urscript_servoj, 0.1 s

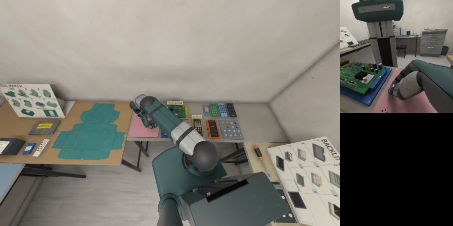R joints -24 87 53 96 -121, 448 129 828, -24 -67 -70, -94 34 0, 2, tips 16 34 124, 16 58 126, 6 44 68. Torso joints 745. Base. Camera 6 150 1684, 51 -18 -84, -32 -95 0
servoj([-0.4111, 1.5108, 0.9316, 1.6739, -2.1058])
rq_move(251)
set_thumb([0.016, 0.034, 0.124])
set_index([0.016, 0.058, 0.126])
set_middle([0.006, 0.044, 0.068])
set_torso([0.745])
set_base([0.000, 0.000, 0.0000])

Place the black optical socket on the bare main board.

servoj([-0.4119, 1.4918, 0.9488, 1.6753, -2.1051])
rq_move(255)
set_thumb([0.016, 0.038, 0.123])
set_index([0.017, 0.054, 0.125])
set_base([0.000, 0.000, -0.0002])
